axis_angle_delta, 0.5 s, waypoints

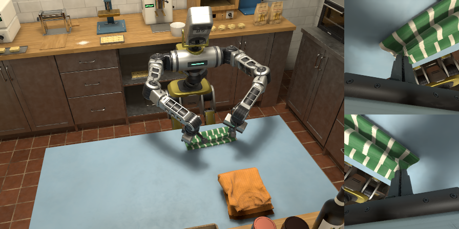R 486 -134 866, -42 0 -91, 70 -64 -32, 2. L 462 104 866, -41 0 -91, -59 -76 27, 2. Base. Camera 1590 -397 1932, -78 12 -62, 18 98 -2

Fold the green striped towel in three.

right position: 0.7 0.0 -0.9; rotation: -0.13 0.99 -0.05 1.2; gripper: 0.0
left position: 0.6 0.0 -0.8; rotation: 0.03 1.00 0.00 1.1; gripper: 0.3
base: 0.0 0.0 0.0
